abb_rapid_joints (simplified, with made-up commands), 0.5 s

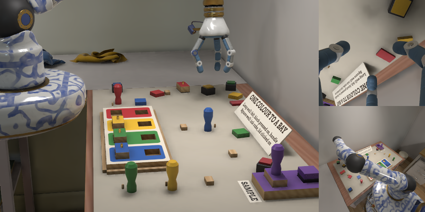R joints -49 66 -61 68 45 73 -12, 613 157 122, 1 -18 -98, 99 12 -1, 70, tips 0 -45 147, 37 21 147, -36 21 146. Torso joints 530. Base. Camera 267 -1256 507, 12 94 -33, 99 -13 0
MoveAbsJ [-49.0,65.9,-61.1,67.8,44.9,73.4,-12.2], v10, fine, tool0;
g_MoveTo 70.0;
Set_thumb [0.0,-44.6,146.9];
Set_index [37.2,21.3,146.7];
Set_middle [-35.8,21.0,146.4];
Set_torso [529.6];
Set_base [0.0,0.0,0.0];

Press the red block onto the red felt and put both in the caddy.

MoveAbsJ [-61.2,64.7,-60.4,79.7,56.2,68.9,12.4], v300, fine, tool0;
g_MoveTo 42.0;
Set_thumb [0.0,-29.0,145.4];
Set_index [22.1,12.6,144.7];
Set_middle [-21.9,13.1,144.4];
Set_base [-0.1,-0.2,0.0];
